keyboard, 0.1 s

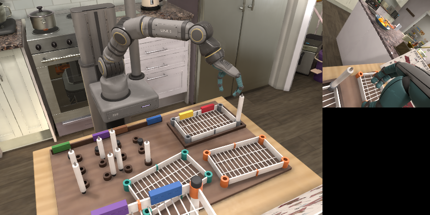R 215 471 764, 2 100 -2, 82 -2 -57, 37, tips 13 14 104, 20 64 105, 5 65 105. Base. Camera 663, -2 57 82, 100 3 0

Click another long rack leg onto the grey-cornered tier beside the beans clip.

> a22 r2 s7 e3
